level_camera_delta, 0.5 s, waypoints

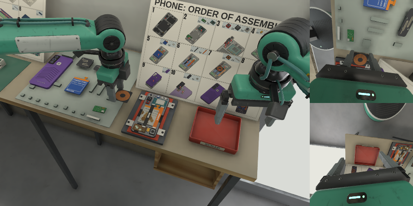R 227 428 318, 0 100 0, -100 0 2, 110. L -96 538 494, 0 100 0, 32 0 95, 47. Camera 594, 3 77 64, 100 -5 0

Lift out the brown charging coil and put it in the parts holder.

R500500500500500500500 L459523526500500500490
